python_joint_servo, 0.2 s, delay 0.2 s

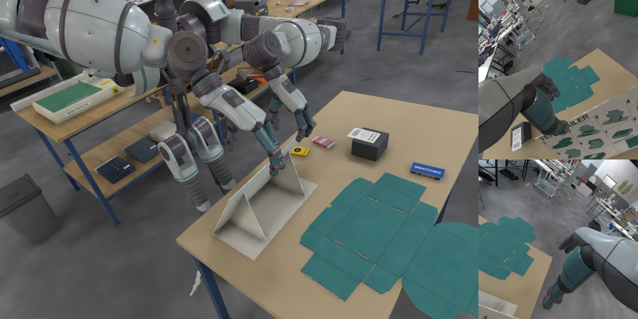R joints -18 134 25 120 83 -42 66, 638 -273 1258, 0 0 -100, 100 0 0, 119, tips 21 -14 152, 30 130 154, 6 130 155. L joints 88 32 -75 125 57 -103 86, 543 -13 1146, -15 0 -99, -99 -3 15, 66, tips 22 -16 153, 30 -103 154, 6 -102 154. Torso joints 556. Base. Camera 1049 -662 1673, -61 52 -60, 73 67 -17
right.servo_j([-0.309, 2.340, 0.431, 2.088, 1.444, -0.725, 1.160])
right.gripper.move(0.119)
right.move_thumb(0.021, -0.014, 0.152)
right.move_index(0.030, 0.130, 0.154)
right.move_middle(0.006, 0.130, 0.155)
left.servo_j([1.532, 0.559, -1.312, 2.175, 0.996, -1.792, 1.502])
left.gripper.move(0.066)
left.move_thumb(0.022, -0.016, 0.153)
left.move_index(0.030, -0.103, 0.154)
left.move_middle(0.006, -0.102, 0.154)
torso.move(0.556)
base.move(0.000, 0.000, 0.000)

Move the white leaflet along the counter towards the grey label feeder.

right.servo_j([-0.308, 2.340, 0.433, 2.090, 1.443, -0.726, 1.163])
left.servo_j([1.574, 0.454, -1.410, 2.149, 1.009, -1.774, 1.621])
left.gripper.move(0.053)
left.move_thumb(0.022, -0.021, 0.153)
left.move_index(0.030, -0.093, 0.155)
left.move_middle(0.006, -0.094, 0.154)
